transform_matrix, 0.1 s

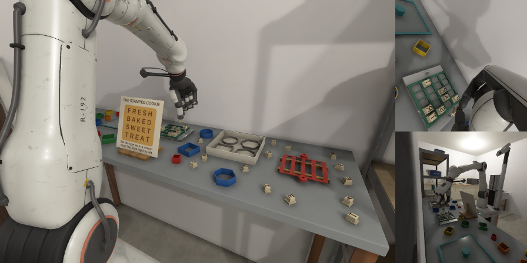R 651 177 902, -6 -17 -98, 89 44 -13, 0, tips 24 50 155, 26 80 157, 10 64 89, -14 61 79, -31 60 72. Base. Camera -25 -268 1189, 81 44 -39, 47 -88 -2
matrix: -0.452 0.890 -0.064 0.651 0.883 0.437 -0.172 0.177 -0.125 -0.134 -0.983 0.902; gripper: 0.000; thumb: 0.024 0.050 0.155; index: 0.026 0.080 0.157; middle: 0.010 0.064 0.089; ring: -0.014 0.061 0.079; little: -0.031 0.060 0.072
base: 0.000 0.000 0.000

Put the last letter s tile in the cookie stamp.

matrix: -0.678 0.735 -0.015 0.668 0.724 0.665 -0.184 0.205 -0.125 -0.135 -0.983 0.897; thumb: 0.025 0.058 0.151; index: 0.027 0.072 0.153; ring: -0.014 0.062 0.079; little: -0.030 0.059 0.073
